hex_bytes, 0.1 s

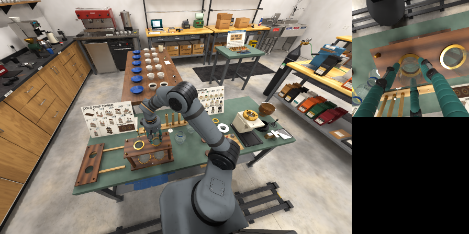R -138 691 438, 0 100 0, -73 0 -69, 55. Base. Camera 953, 0 73 68, 100 0 0

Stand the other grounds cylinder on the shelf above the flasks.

800800800800800800605800800800
